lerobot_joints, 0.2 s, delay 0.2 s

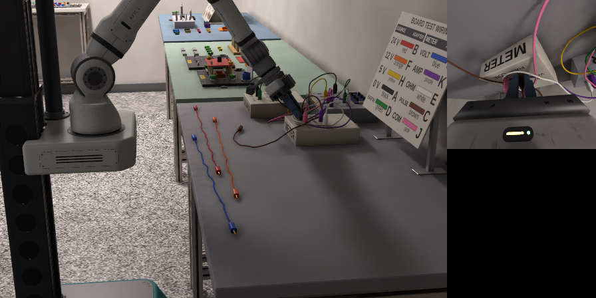R joints -10 32 114 -87 24 119, 661 18 71, 56 -31 -77, 48 87 0, 11. Torso joints 461. Base. Camera 218 -1826 590, 11 94 -32, 99 -12 -1
{"j1.pos": -10.4, "j2.pos": 32.4, "j3.pos": 113.6, "j4.pos": -87.2, "j5.pos": 24.0, "j6.pos": 119.1, "grip.pos": 10, "t1.pos": 461.3, "forward.pos": 0.0, "left.pos": 0.0, "turn_left.pos": 0.0}

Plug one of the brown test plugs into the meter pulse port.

{"j1.pos": -10.6, "j2.pos": 32.7, "j3.pos": 113.7, "j4.pos": -88.8, "j5.pos": 24.6, "j6.pos": 120.7, "grip.pos": 24, "t1.pos": 461.8, "forward.pos": 0.0, "left.pos": 0.0, "turn_left.pos": 0.0}
